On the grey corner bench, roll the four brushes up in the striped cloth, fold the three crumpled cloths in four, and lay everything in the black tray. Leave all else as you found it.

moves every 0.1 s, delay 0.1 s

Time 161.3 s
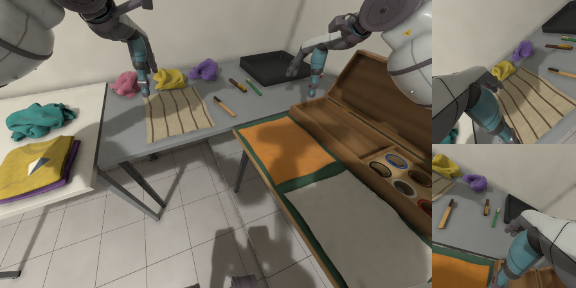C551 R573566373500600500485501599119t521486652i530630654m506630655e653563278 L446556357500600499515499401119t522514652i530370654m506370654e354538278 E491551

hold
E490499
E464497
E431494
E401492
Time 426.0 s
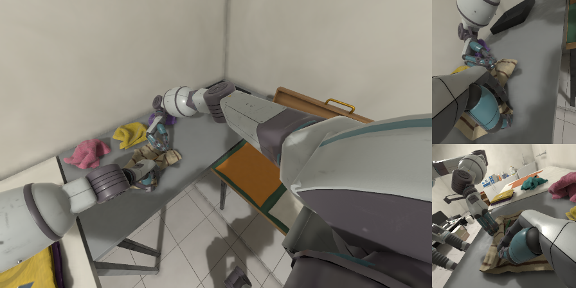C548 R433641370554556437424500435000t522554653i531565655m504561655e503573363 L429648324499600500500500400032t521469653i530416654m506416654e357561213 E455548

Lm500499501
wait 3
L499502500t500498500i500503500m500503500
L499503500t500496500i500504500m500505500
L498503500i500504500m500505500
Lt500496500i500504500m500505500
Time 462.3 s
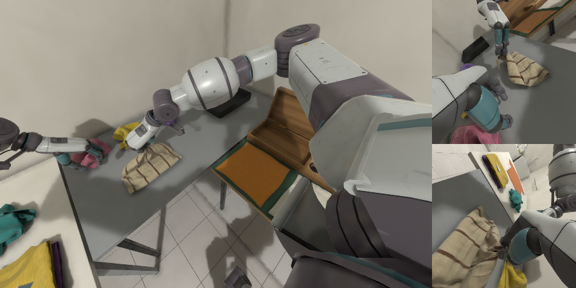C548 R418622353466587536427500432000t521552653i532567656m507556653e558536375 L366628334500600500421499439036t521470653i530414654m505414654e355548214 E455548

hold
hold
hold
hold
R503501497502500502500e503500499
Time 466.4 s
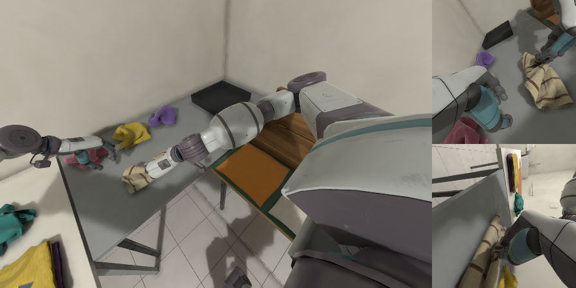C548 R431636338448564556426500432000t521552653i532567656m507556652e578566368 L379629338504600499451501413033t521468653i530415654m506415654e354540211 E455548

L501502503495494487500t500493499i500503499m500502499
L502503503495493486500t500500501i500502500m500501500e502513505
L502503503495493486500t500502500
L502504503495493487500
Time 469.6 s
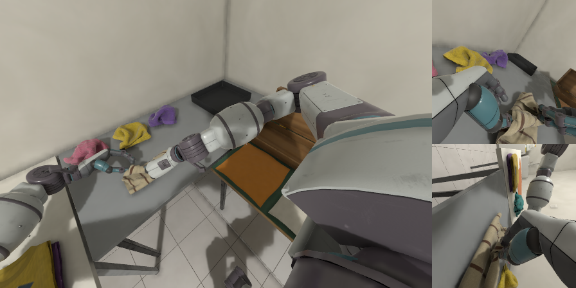C548 R431636338448564556426500432000t521552653i532567656m507556652e578566368 L398640342588547504505500400030t521468653i529417655m506417654e364590205 E455548

L512501501
L511500501
L509501500
L507501500
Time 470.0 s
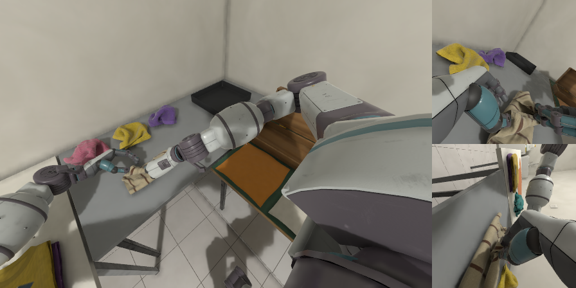C548 R431636338448564556426500432000t521552653i532567656m507556652e578566368 L403640342588547504505500400030t521468653i529417655m506417654e365591204 E455548

L505500500
hold
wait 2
L501501500t500497500i500504500m500503500
L502502499t500496500i500505500m500505500
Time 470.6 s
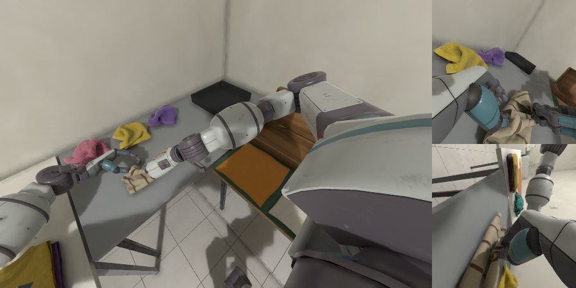C548 R431636338448564556426500432000t521552653i532567656m507556652e578566368 L405640342588547505505500400030t521468653i529417655m506417654e365591204 E455548

L503502498499501499500t500496500i500505500m500505500
L503501498t500496500i500505500m500505500
L503501499t500497500i500505500m500505500
L502501499t500497500i500506500m500505500
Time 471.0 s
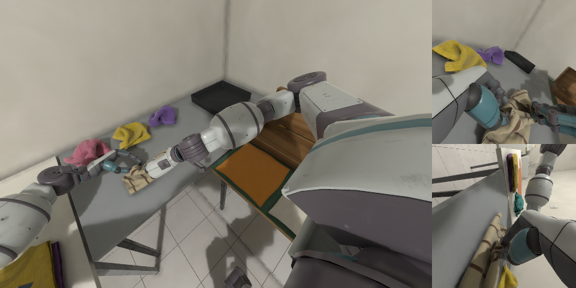C548 R431636338448564556426500432000t521552653i532567656m507556652e578566368 L406641342588547503504500400020t521463653i529423655m506423654e365592204 E455548

L502501499t500496500i500506500m500505500
Li500506500m500505500e499496500
Lt500496500i500506500m500505500
Lt500496500i500506500m500505500
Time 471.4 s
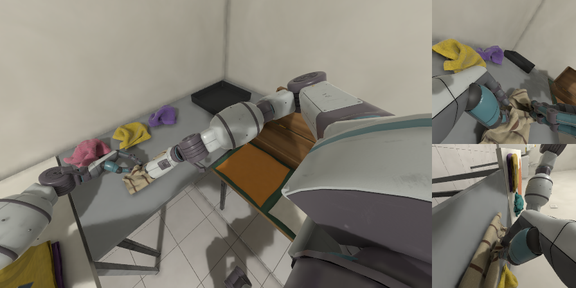C548 R431636338448564556426500432000t521552653i532567656m507556652e578566368 L407642341588547503504500400007t522458653i529431655m506430655e365591204 E455548

L500501500t500496500i500507499m500505500
Lt500496500i500506499m500505500
Lt500496500m500506500
Lt500495500
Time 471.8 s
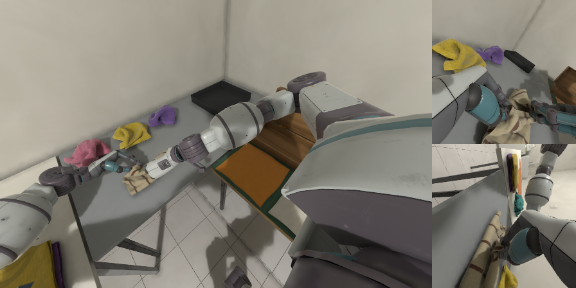C548 R431636338448564556426500432000t521552653i532567656m507556652e578566368 L406642341588547503504500400000t522455654i530437655m506436655e365591204 E455548

Lt500493499
Lt500497499
Lt501485495i500512496m501505497
Lt503472489i499520492m501509495
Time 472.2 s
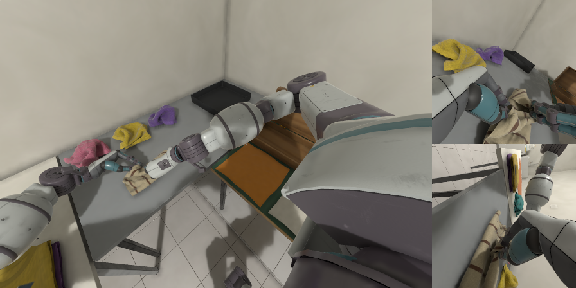C548 R431636338448564556426500432000t521552653i532567656m507556652e578566368 L406642341588547503504500400000t522454654i530436655m506439655e365591204 E455548

Lt504463483i498526487m501511493
Li498526488m501510494
Lt505465484
hold
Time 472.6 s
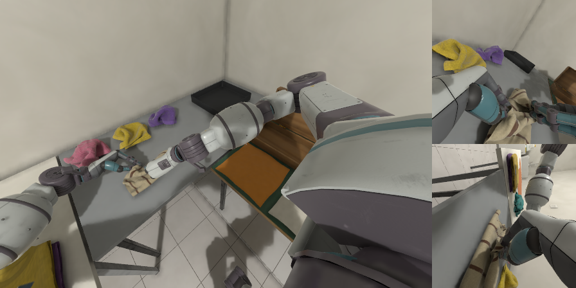C548 R431636338448564556426500432000t521552653i532567656m507556652e578566368 L406642341588547503504500400000t521452653i530438655m506442653e365591204 E455548

hold
hold
hold
hold
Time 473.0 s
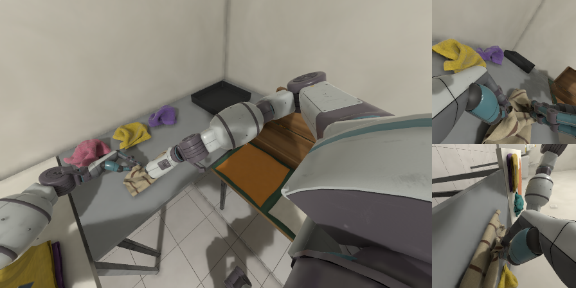C548 R431636338448564556426500432000t521552653i532567656m507556652e578566368 L406642341588547503504500400000t521452653i530438655m507442653e365591204 E455548

L499496499500500503500
L497492498500501507500
L496487498500502510500
L497485497500503513500
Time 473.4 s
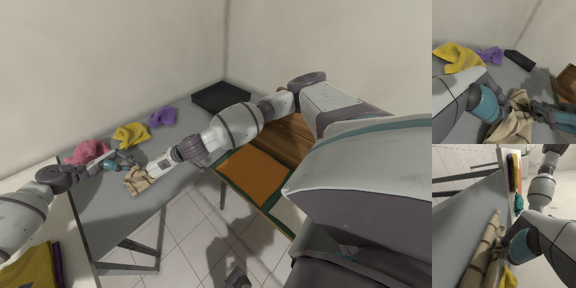C548 R431636338448564556426500432000t521552653i532567656m507556652e578566368 L406640341585552503503500400000t521452653i530438655m507442653e363588203 E455548

L498484497500503514500
L498485497500504515500
L501487496501505515500
L503487495501505514500e491469501
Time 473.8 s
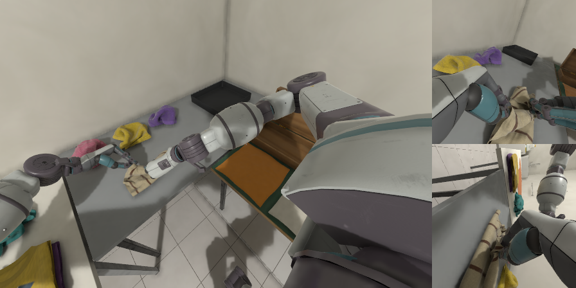C548 R431636338448564556426500432000t521552653i532567656m507556652e578566368 L404634339573569499498500400000t521452653i530438655m507442653e359577203 E455548

L504490494500504512500
L504491495500503510500
L504495496500503508500
L502496497500502506500
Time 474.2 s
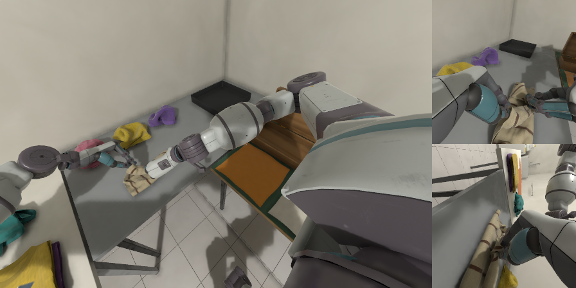C548 R431636338448564556426500432000t521552653i532567656m507556652e578566368 L405631337560580496493500400000t521452653i530438655m507442653e355566203 E455548

L501498498500501503500
hold
hold
hold
hold
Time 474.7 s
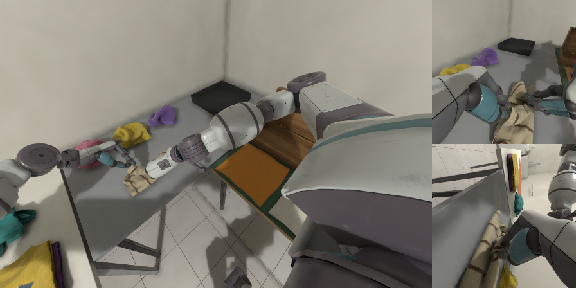C548 R431636338448564556426500432000t521552653i532567656m507556653e578566368 L406630336557582495491500400000t521452653i530438655m507442653e355563203 E455548

Rt504531486i497477490m500495497
Rt502513494i498491495m499507501
Rt501491499i499509500m499522504
Rt501484500i500511499m500517502
Rt501481501i499511499m500510500
Rt500489501i500506499m500506499
